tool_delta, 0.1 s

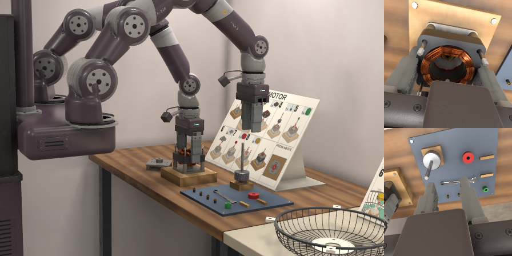R 173 303 1667, 0 100 0, 49 0 -87, 34. L -2 426 1814, 1 100 0, 49 0 -87, 76. Base. Camera 493, 0 18 98, 100 -2 0

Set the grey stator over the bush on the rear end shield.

R500500500500500500500 L500500500500500500518 B500500500
